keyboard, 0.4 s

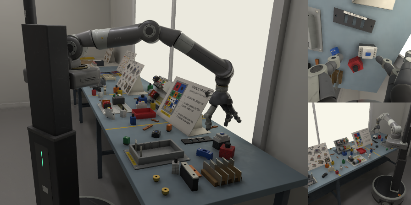R 339 475 1230, 0 100 0, 86 0 51, 97, tips 0 -61 176, 30 125 157, 0 59 178, -30 122 159. Base. Camera 608, 1 29 96, 100 -3 0

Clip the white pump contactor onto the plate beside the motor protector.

> w1 B 51 -1 -3.1
